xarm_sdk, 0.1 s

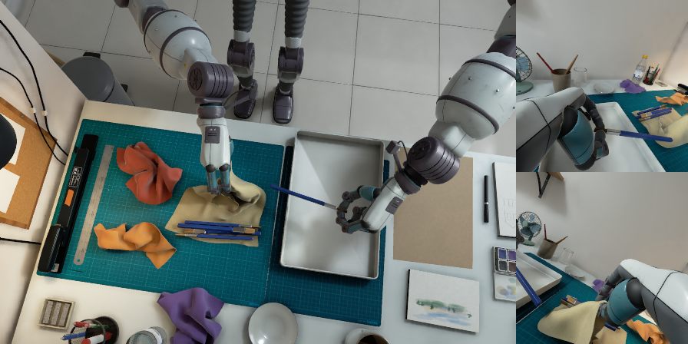R 688 -32 119, 47 13 -88, 88 4 47, 0, tips 21 52 151, 30 69 153, 6 67 153. L 712 265 88, -3 -64 -77, -100 6 0, 0, tips 24 -47 133, 29 -66 136, 9 -56 79. Base. Camera 924 78 1038, -29 -3 -96, -14 99 1
right.set_servo_cartesian([688.4, -32.1, 118.9, 151.6, -5.2, 95.7])
right.set_gripper_position(0)
right.move_thumb(21.3, 51.8, 151.1)
right.move_index(30.4, 69.0, 153.3)
right.move_middle(5.8, 67.4, 152.9)
left.set_servo_cartesian([711.7, 265.1, 88.0, -179.9, -39.6, -93.3])
left.set_gripper_position(0)
left.move_thumb(24.0, -47.2, 132.9)
left.move_index(28.7, -65.8, 135.5)
left.move_middle(8.5, -55.7, 78.9)
base.move(0.0, 0.0, 0.0)

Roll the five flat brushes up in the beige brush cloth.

right.set_servo_cartesian([688.3, -32.1, 119.1, 151.6, -5.2, 95.7])
right.set_gripper_position(2)
right.move_thumb(22.9, 56.2, 149.3)
right.move_index(30.0, 64.2, 151.6)
right.move_middle(5.8, 67.6, 152.8)
left.set_servo_cartesian([711.5, 273.2, 89.0, -180.0, -39.6, -93.3])
left.move_thumb(25.2, -53.5, 129.8)
left.move_index(29.1, -59.5, 132.0)
left.move_middle(8.6, -54.9, 79.5)
base.move(0.1, 0.2, 0.0)
